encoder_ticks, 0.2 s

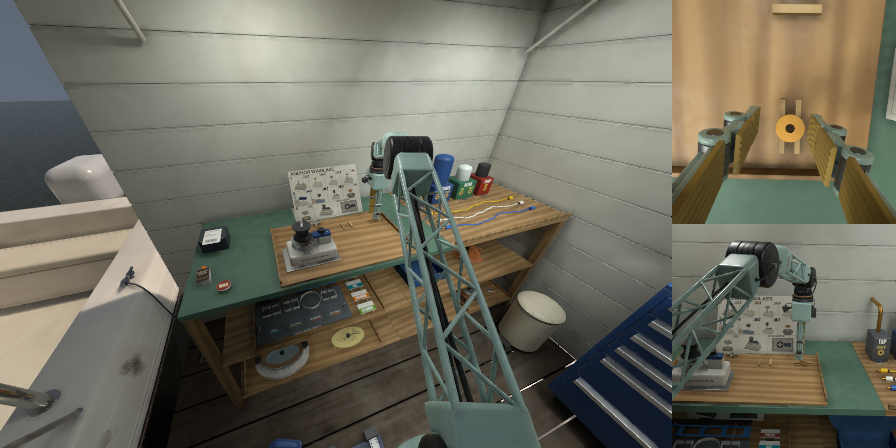R joints 21 66 43 0 72 76, 1026 -378 80, -2 1 -100, 99 -12 -2, 58. Torso joints 153. Base. Camera 64 180 722, 79 -27 -55, -33 -94 0
2286,2797,2534,2052,2873,2914,58,153,0,0,2048

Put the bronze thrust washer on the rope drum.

2291,2811,2513,2046,2868,2901,58,153,0,0,2048
